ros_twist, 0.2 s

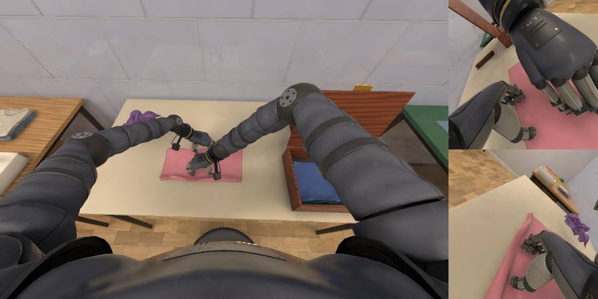R 431 108 15, 0 0 -100, 3 100 0, 61, tips 15 9 124, 21 85 126, 4 85 125, -13 85 122, -28 88 109. L 552 105 16, 0 0 -100, 2 100 0, 62, tips 15 -9 124, 21 -85 125, 4 -85 125, -13 -85 122, -28 -87 109. Base. Head 0 57. Camera 120 0 707, 54 0 -84, 0 -100 0

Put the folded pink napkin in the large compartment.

right_twist: {linear: {x: 0.004, y: -0.001, z: -0.012}, angular: {x: 0.00, y: 0.00, z: 0.00}}
right_gripper: {position: 0.062}
right_thumb: {thumb_x: 0.000, thumb_y: 0.000, thumb_z: 0.000}
right_index: {index_x: 0.000, index_y: 0.000, index_z: 0.000}
right_middle: {middle_x: 0.000, middle_y: 0.000, middle_z: 0.000}
right_ring: {ring_x: 0.000, ring_y: 0.000, ring_z: 0.000}
right_little: {little_x: 0.000, little_y: 0.000, little_z: 0.000}
left_twist: {linear: {x: 0.002, y: 0.000, z: -0.011}, angular: {x: 0.00, y: 0.00, z: 0.00}}
left_gripper: {position: 0.062}
left_thumb: {thumb_x: 0.000, thumb_y: 0.000, thumb_z: 0.000}
left_index: {index_x: 0.000, index_y: 0.000, index_z: 0.000}
left_middle: {middle_x: 0.000, middle_y: 0.000, middle_z: 0.000}
left_ring: {ring_x: 0.000, ring_y: 0.000, ring_z: 0.000}
left_little: {little_x: 0.000, little_y: 0.000, little_z: 0.000}
cmd_vel: {linear: {x: 0.000, y: 0.000}, angular: {z: 0.00}}
head: {pan: 0.00, tilt: 0.00}
